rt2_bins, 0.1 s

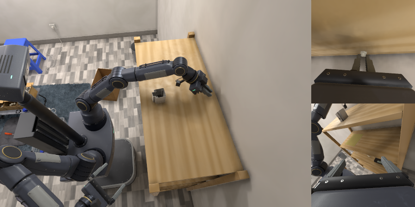R 247 -283 1252, 58 67 -46, 56 -74 -36, 110. L 756 44 1320, 70 -32 -63, 42 91 0, 14. Camera 421 -388 2034, 6 49 -87, 99 -13 0

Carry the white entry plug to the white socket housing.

0 128 128 128 128 128 128 0 128 128 128 128 128 128 254
